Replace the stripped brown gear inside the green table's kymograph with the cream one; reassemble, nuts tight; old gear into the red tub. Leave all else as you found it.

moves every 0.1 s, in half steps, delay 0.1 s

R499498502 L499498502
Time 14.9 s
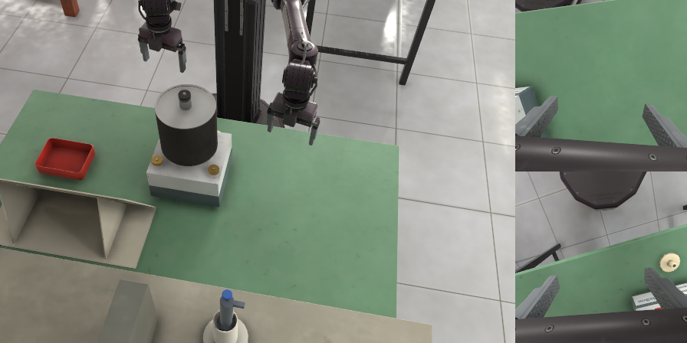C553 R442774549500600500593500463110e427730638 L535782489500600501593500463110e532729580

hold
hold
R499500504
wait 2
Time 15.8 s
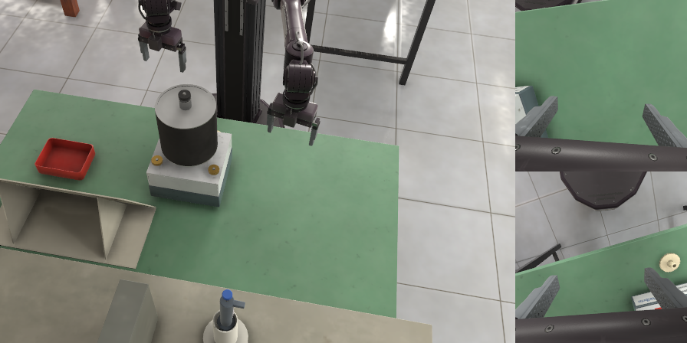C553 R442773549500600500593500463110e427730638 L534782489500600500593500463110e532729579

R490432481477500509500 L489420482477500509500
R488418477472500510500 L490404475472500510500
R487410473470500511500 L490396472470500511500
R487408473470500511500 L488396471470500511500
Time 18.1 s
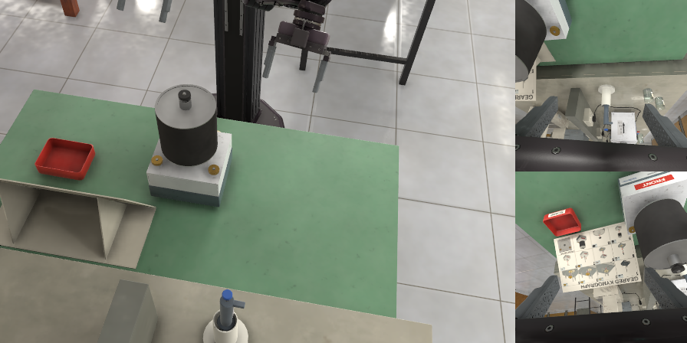C553 R435717531476577441593500463110e394720620 L527717471476577441593500463110e512724573

R499500502
Le505500497
Le512502495
Le515502495
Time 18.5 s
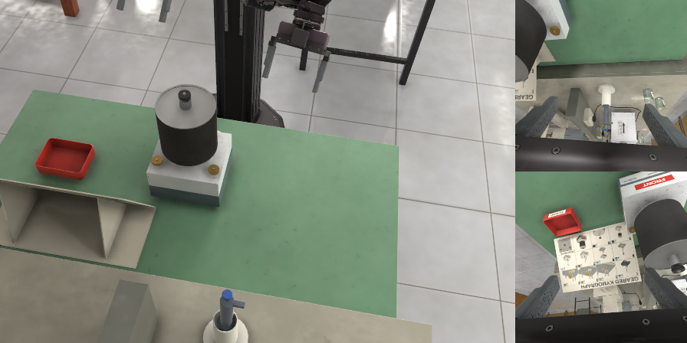C553 R435717531476577441593500463110e394720620 L527717471476577441593500463110e513724573

hold
hold
hold
B504502504
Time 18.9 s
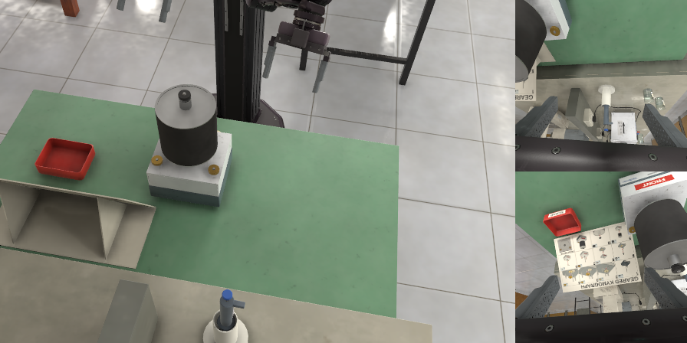C553 R435717531476577441593500463110e394720620 L527717471476577441593500463110e514725573

B513505513
B525510523
B534514532
B539516537
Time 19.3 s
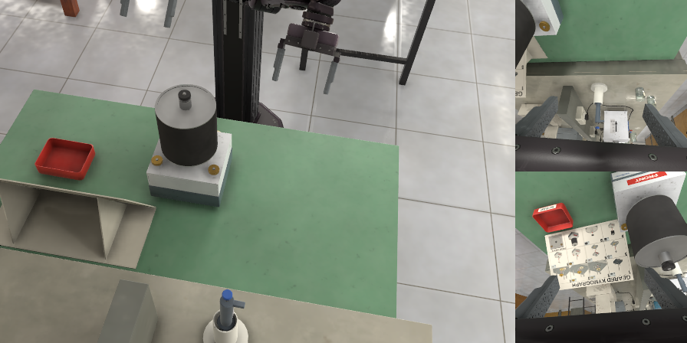C553 R441716519480577439595500469110e395720604 L537716465481577439595500469110e518724564

B540517538
B537516535
B530513529
B520508520
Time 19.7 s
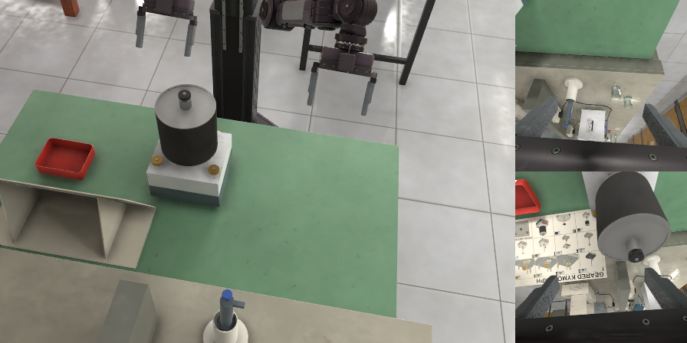C553 R454717496486577438598500478110e398720582 L555717452486578438598500479110e525725553

B509503509
hold
hold
hold
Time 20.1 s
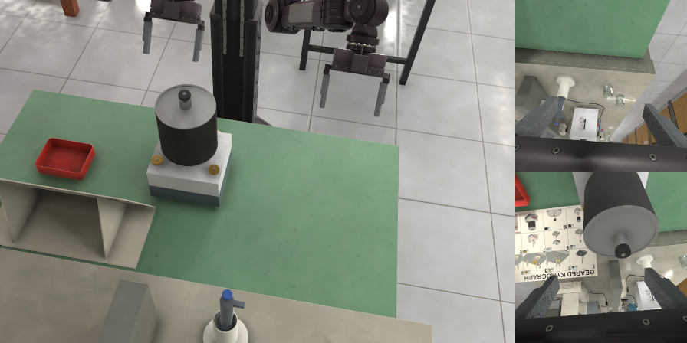C553 R457716493488577437598500481110e399720573 L559716452488577437598500481110e527725549

hold
hold
hold
hold
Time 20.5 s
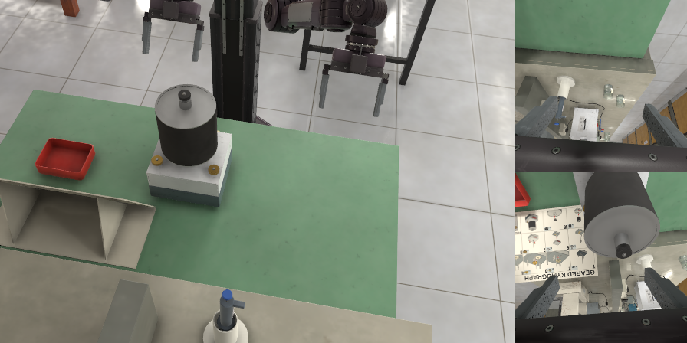C553 R457717492488577437598500481110e400720573 L559717451488577438598500481110e527725549

hold
hold
hold
L498496499
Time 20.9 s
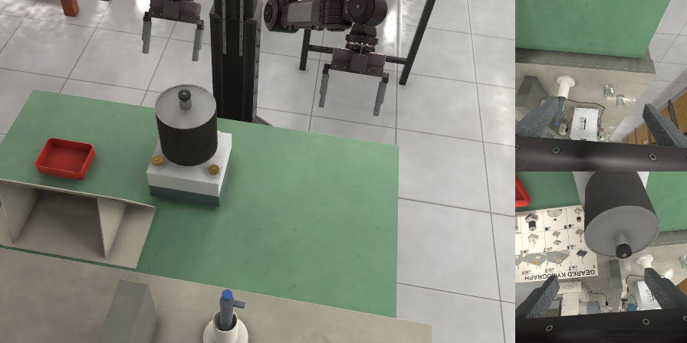C553 R457717493488577437598500481110e400720573 L559716452488577438598500481110e527725549

L500486494497502497500
L499472489494504492500
L494454482489504488500
L490438478486506483500
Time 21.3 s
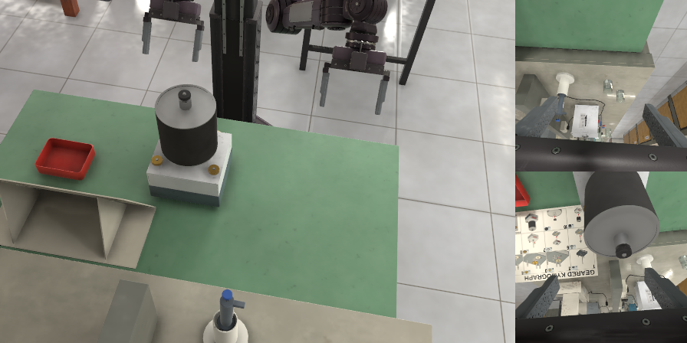C553 R457717493488577437598500481110e400720573 L558711448491575434598494479110e530724547

L487424473483508480500
L482410469478510476500
L475398468477512472500
L464390471475514468500
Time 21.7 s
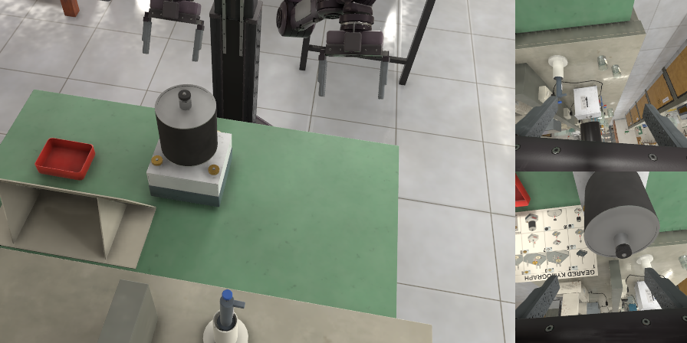C553 R457717493488577437598500481110e400720573 L555695442497567425594476475110e535723542

L454384476473514464500
L446382482470516461500
L435384489469518457500
L423390497470520452500
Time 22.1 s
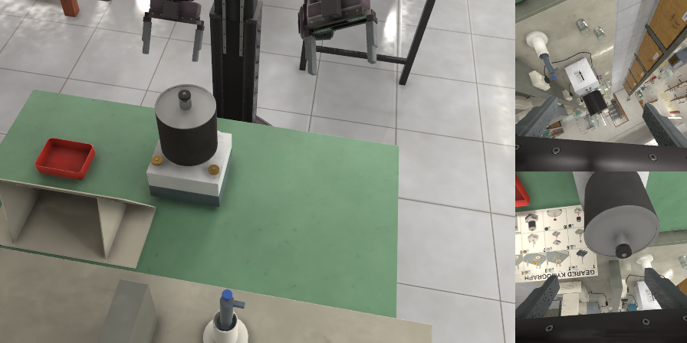C553 R457717493488577437598500481110e400720573 L542666436506546411576440474110e552717532

L414404505471522448500
L409424511472524444500
L409444516476526439500
L411468520480526432500
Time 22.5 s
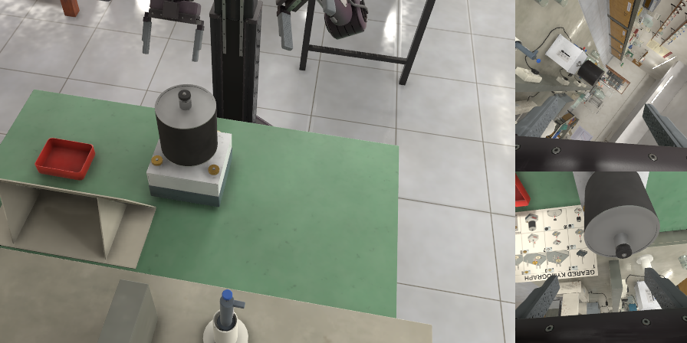C553 R457717493488577437598500481110e400720573 L526650438505526404545413479110e564708526

L415494522485524423500
L429520521489524419500
L447542518493522414500
L466560515495520411500
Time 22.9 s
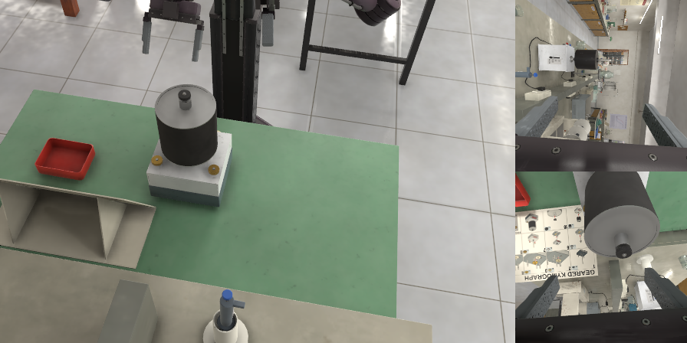C553 R457717493488577437598500481110e400720573 L509651442499514401484402487110e580694522

L485568511498520411500
L502570507499522409500e551442526
L512566505500528412500e554440536
L517554504500534418500e553434543
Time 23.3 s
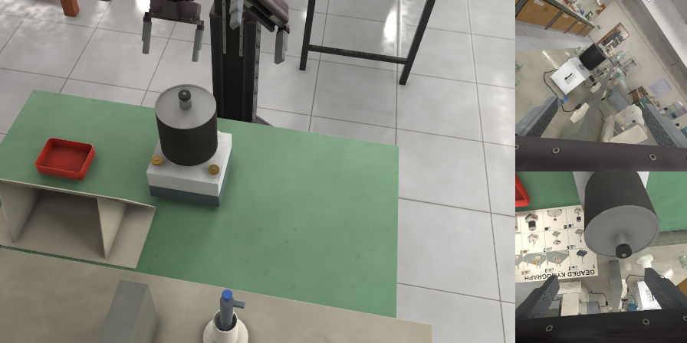C553 R457717493488577437598500481110e400720573 L508666443492513401423436497110e595677526

L520542507504536429500e544434544
L521536510507536440500e535442541
L524532515511536451500e532452546
L526530522514534459500e523464547
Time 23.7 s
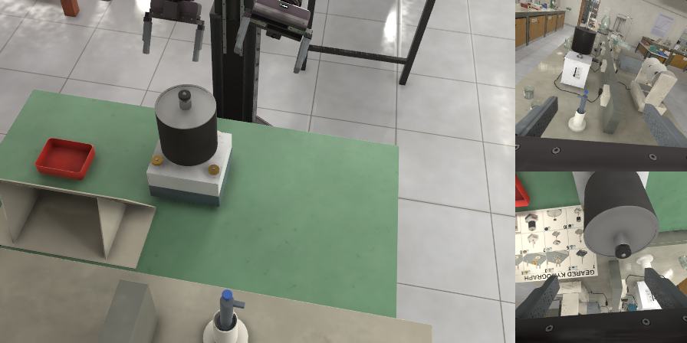C553 R457717493488577437598500481110e400720573 L513676444475524406404482521110e605662536

L530530529516530466500e522472545
L535530533518526473500e520480544
L537530537520522477500e514486539
L534530540521518481500
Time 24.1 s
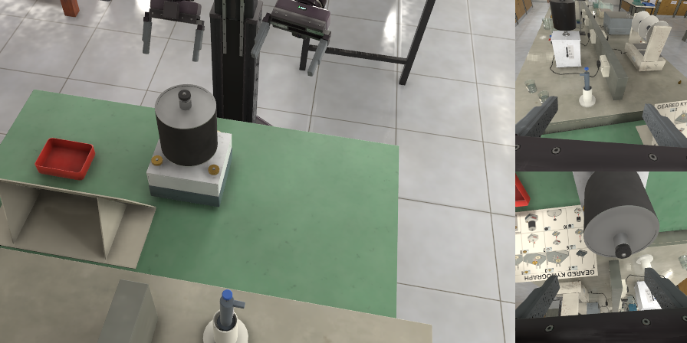C553 R457717493488577437598500481110e400720573 L521683450463543417409502541110e611655547

L531524540519516487500
L527522539518514492500
L524518537517512493500
L519514533514510493500
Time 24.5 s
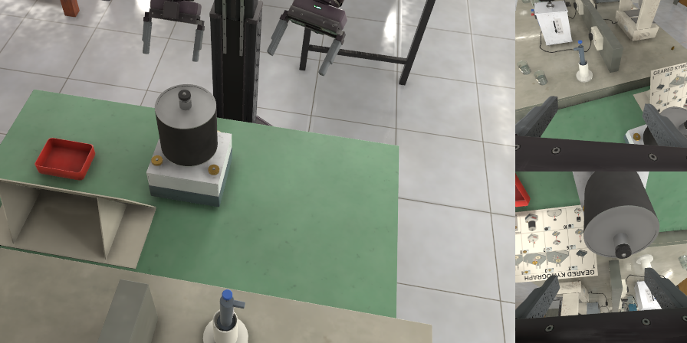C553 R457717493488577437598500481110e400720573 L529689459458559431415503553110e614654557

L513512527511508496500
L509508523508506499500e502508510
Re504502498 L506504518506504500500
Re500496500 L502500510503502500500e500504500
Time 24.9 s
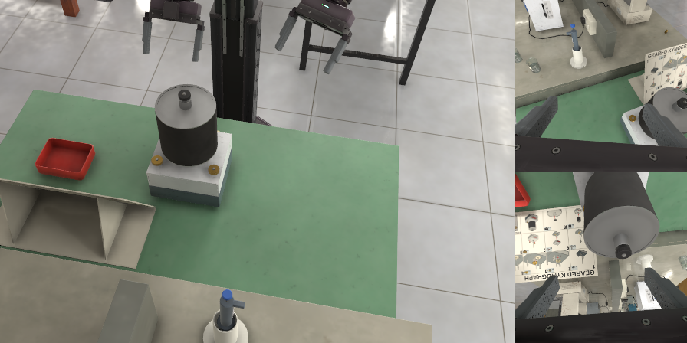C553 R457717493488577437598500481110e400721573 L532692464456564436418500557110e615655560

hold
hold
hold
hold
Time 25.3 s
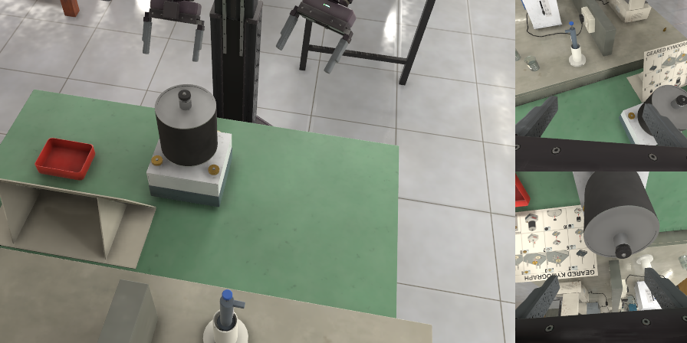C553 R457717493488577437598500481110e400720573 L532692464456564437418500558110e615655561

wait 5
R500498500498498499500
R507494492496496499500
R513488485492494501500
R520484477487490499500 L497498503
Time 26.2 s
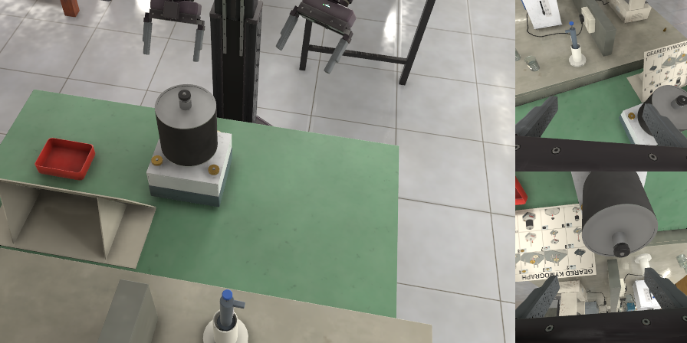C553 R458716492489576436598499482110e400720572 L532692464456564437418500558110e615655561

R526480470484488497500
R533474465480484496500
R541468462476480497500
R548462460474476496500
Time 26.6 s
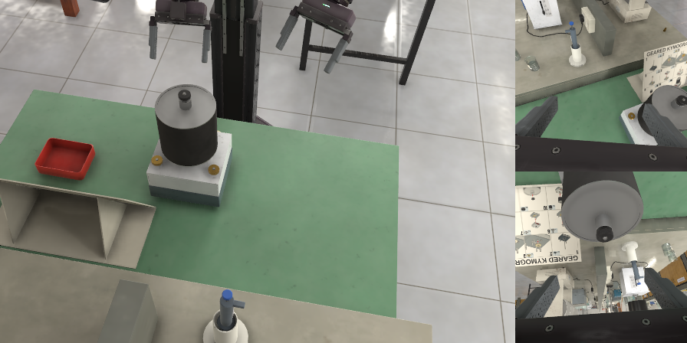C553 R464712484496568426600497492110e399717568 L532692464456564437418500558110e615655561

R555458458474472496500
R563456462471468496500
R568454464469466497500
R570452468469462497500e482458460
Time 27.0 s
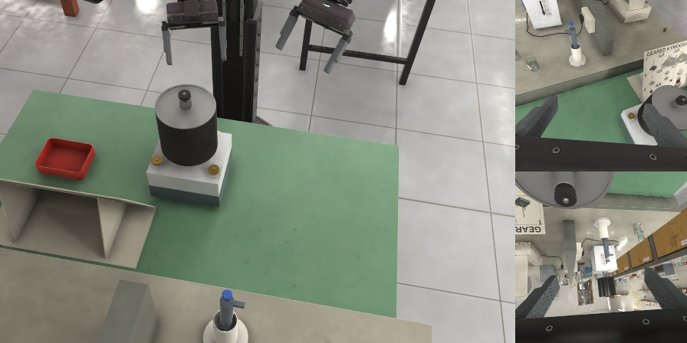C553 R476703474514551415599495513110e396712560 L532692464456564437418500558110e615655561

R572452475470460498500e485460463
R573454484472458499500e485456463
R573458492472454499500e482450463
R569462499473452500500e481444465
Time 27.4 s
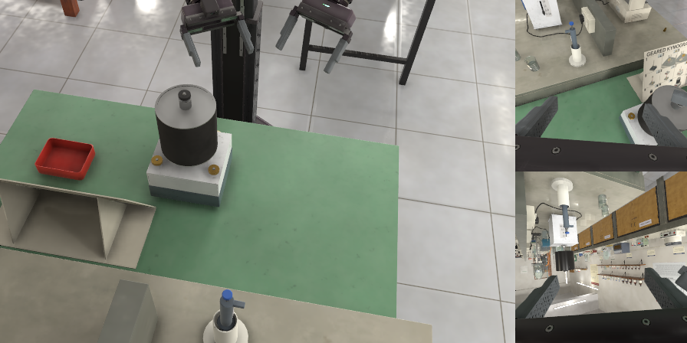C553 R493693467540531414591501542110e392702551 L532692464456564437418500558110e615655561

R563468507477450502500e483438464
R555476516483450504500e483434464
R548488524488448508500e488428465
R548506531499448510500e495422464
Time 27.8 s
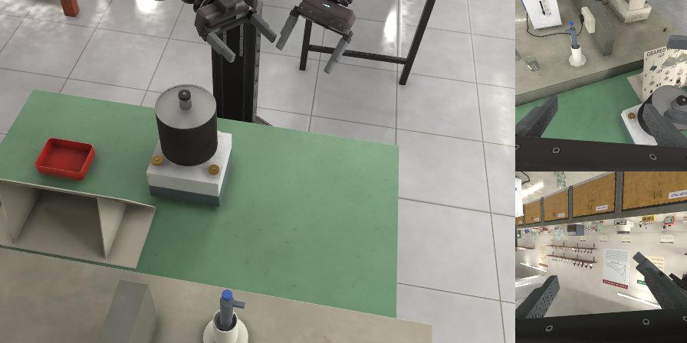C553 R507687468569519430569513571110e388688543 L532692464456564437418500558110e615655561

R545534539522454514500e511418457
R537564543544466522500e528416453 L499498504
R517578539556478530500e539412455
R489578531559490538500e539408465
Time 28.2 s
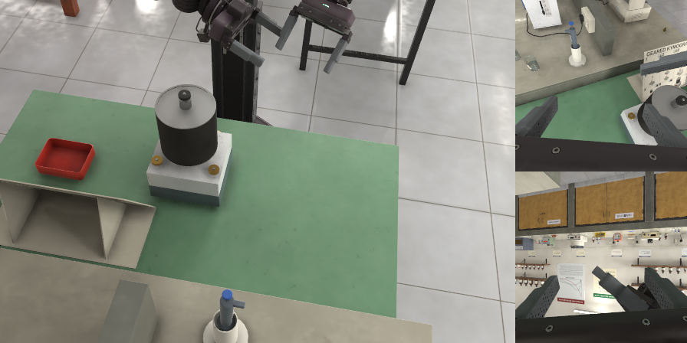C553 R518694475585535461540505591110e390671534 L532692464456564437418500558110e615655561

R460568521558504543500e541410472
R438554510554516544500e541408480
R421540500550526546500e543408487
R410522494546534548500e546414493
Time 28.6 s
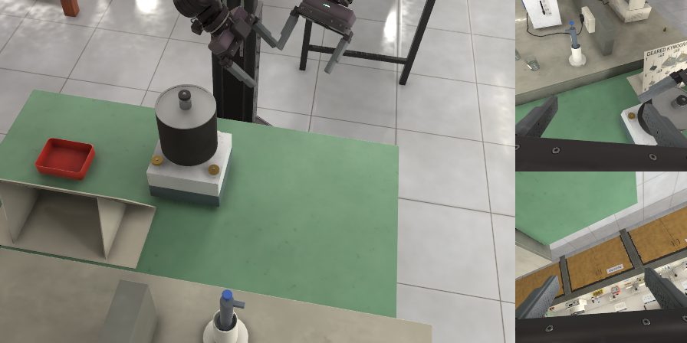C553 R511710479568571484545476586110e398651527 L532692464456564437418500558110e615656561

R407506491540542545500e547422498
R407488488534548543500e544426504
R407474488527550539500e543432508
R414466489519550535500e543438511
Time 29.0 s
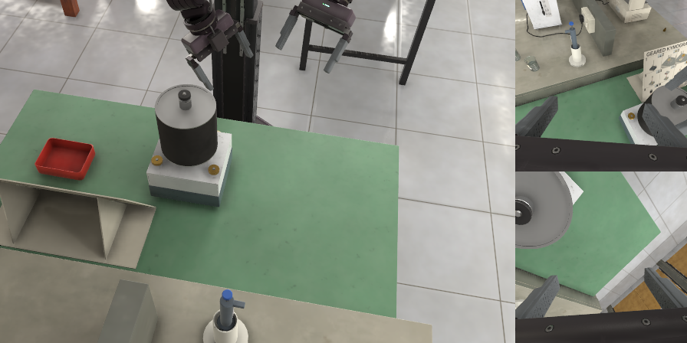C553 R488711476533594496581474553110e408629528 L532692464456564437418500558110e615655561

R423460491515550532500e541444514
R433454495512548526500e538452514
R443454498509544521500e534460513
R453460499506538518500e529468512
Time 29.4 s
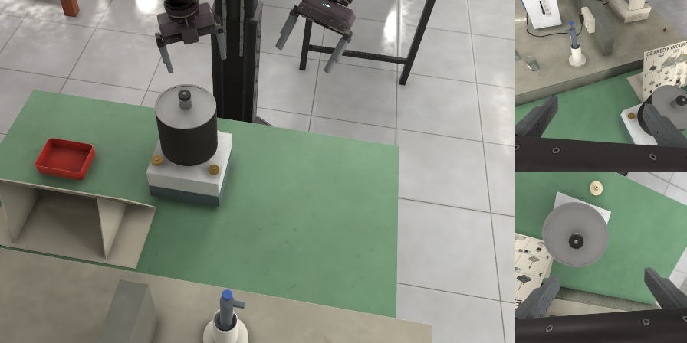C553 R473703474513599498597488520110e413620531 L532692464456564437418500558110e615655561

R462466501504532514500e526476510
R472472502502524510500e522484506
R482478503502516507500e517490504
R489488504500510503500
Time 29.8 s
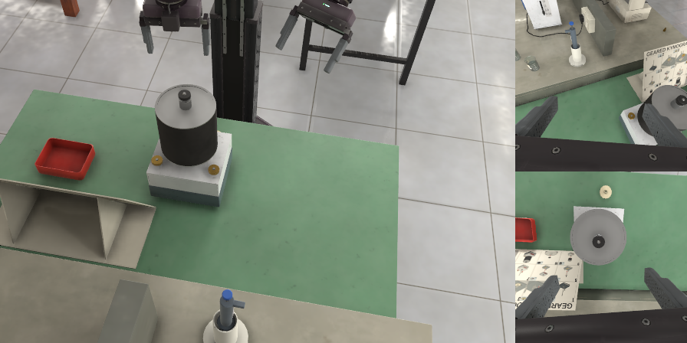C553 R465695474502600500600498494110e417614534 L532692464456564437418500558110e615655561

hold
hold
hold
R497504503 L497502503
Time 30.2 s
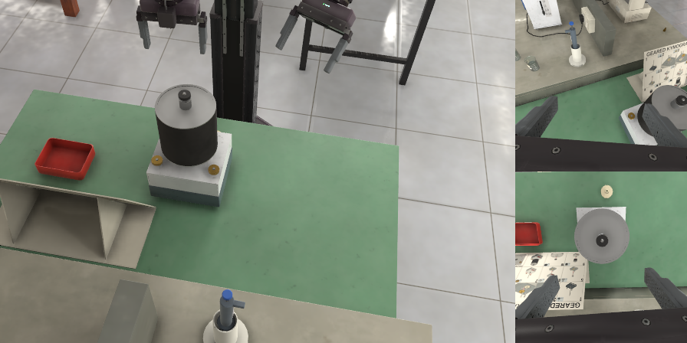C553 R464694474500600500599500489110e417613534 L532692464456564437418500558110e615655561

R497516503e510518498 L497514503e498516493
R497530503e510534498 L499530504e498534493
R499542504e508546497 L500544503e500544494
R500550503e505550494 L499550502e498542496
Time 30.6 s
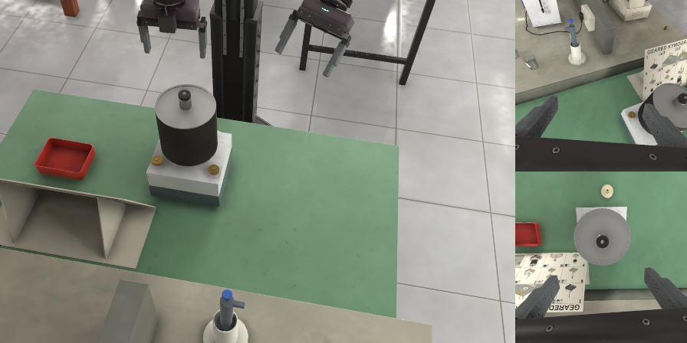C553 R464699474500600500599500489110e418619534 L532697464456564437418500558110e615661561

R497552503e505550494 L497550503e498542496
R497546503e507548495 L497542503e500542494
R496538505e507546498 L497538503e500544494
R498538506e507546498 L499540504e500544494
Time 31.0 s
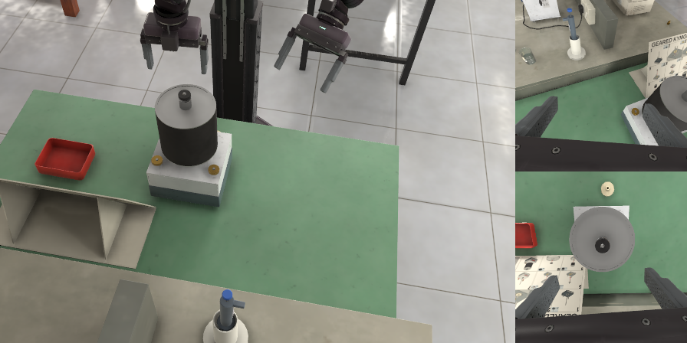C553 R464709474500600500599500490110e418627534 L532707464456564437418500558110e615669561

R499538504e508544497 L499538504e500544494
R497532503e510540498 L497532503e499542492
R497518503e510526501 L497516503e499528492
Re510512498
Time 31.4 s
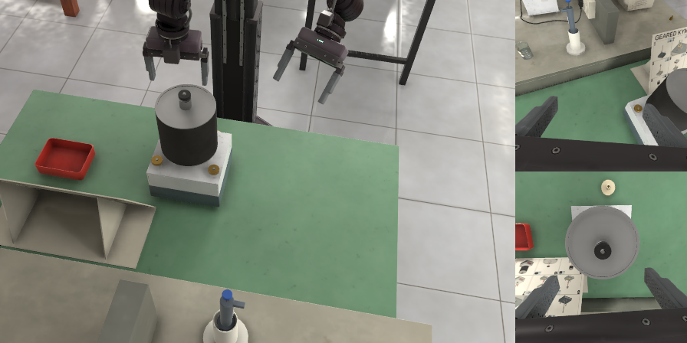C553 R464718474500600500599500490110e418636534 L532716464456564437418500558110e615679561

hold
hold
hold
hold
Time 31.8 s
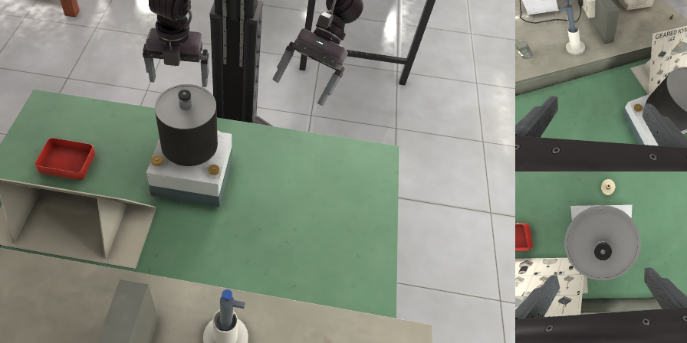C553 R464718474500600500599500490110e418637535 L532716465456564437418500558110e615680561

hold
hold
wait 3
R496498505
hold
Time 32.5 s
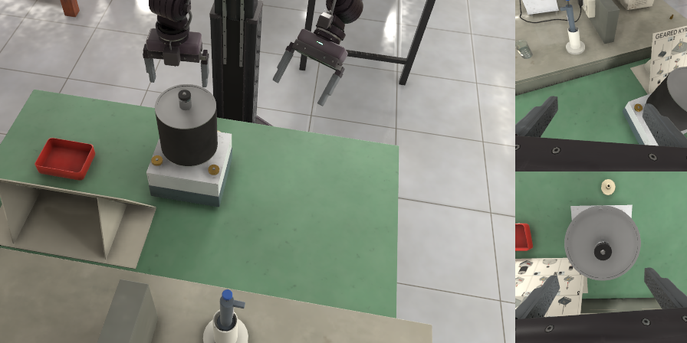C553 R464719474500600500599500490110e418637534 L532716464456564437418500558110e615680561

hold
hold
R501512508499500502460
R502524513499500502460
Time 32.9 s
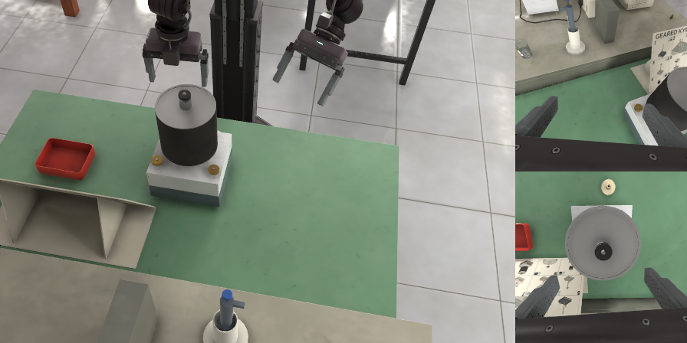C553 R463719474500600500599500489110e418637535 L532716464456564437418500558110e615680561

R502526515500500500460
R501526514
R501528514
R504528514500500500460
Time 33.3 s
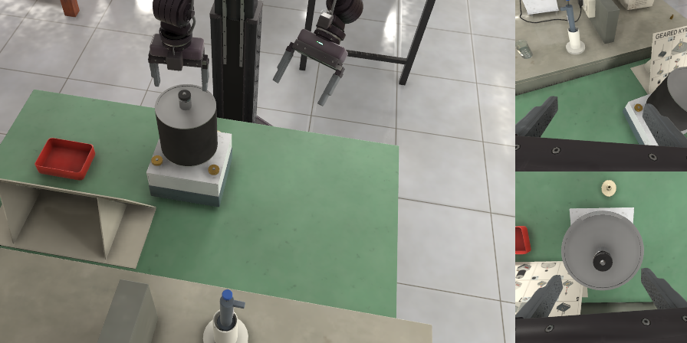C553 R464725477500600500599500489095e416639533 L532716464456564437418500558110e615680561

R504532511500498500460
R501536508500500500465
R499532507
R499524504
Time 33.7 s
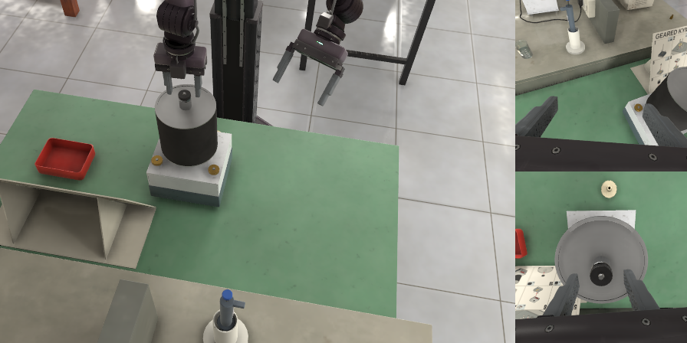C553 R465733478500600500599501489050e415643531 L532716464456564437418500558110e615680561

R497514503
hold
hold
R499498504500500500478
hold
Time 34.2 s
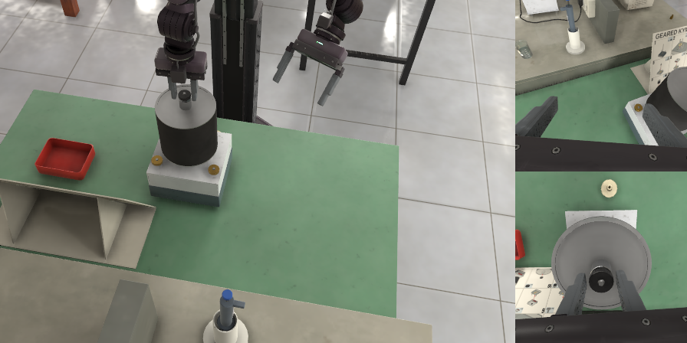C553 R465735479500600500599500490038e414645530 L532716464456564437418500558110e615680561

L499498502
hold
R497498503
hold
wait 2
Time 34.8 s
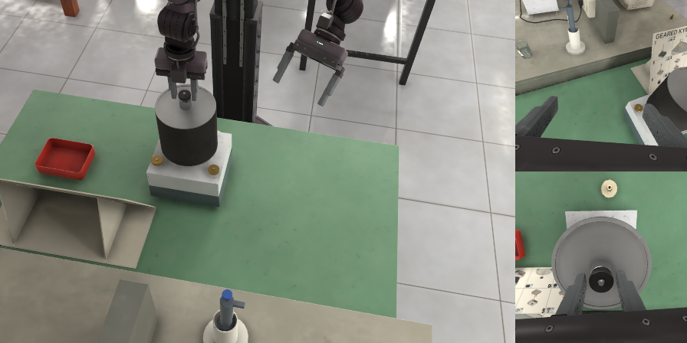C553 R465735479500600500599501490038e414645530 L532716464456564437418500558110e615680561

hold
hold
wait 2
R497498503500454500500e513486503
R497498503500406500500
